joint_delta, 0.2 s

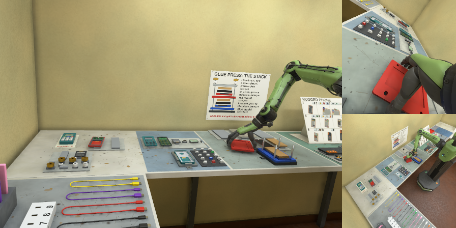R joints -52 104 116 -32 110, 410 -404 16, 4 0 -100, 99 -14 4, 96, tips 15 -23 117, 21 116 118, 4 117 119, -12 117 115. Torso joints 643. Base. Camera 825 894 478, -2 -97 -23, -100 0 7

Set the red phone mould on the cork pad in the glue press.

Rt500500500i500499501m500499500r500500500 T499 B500500500
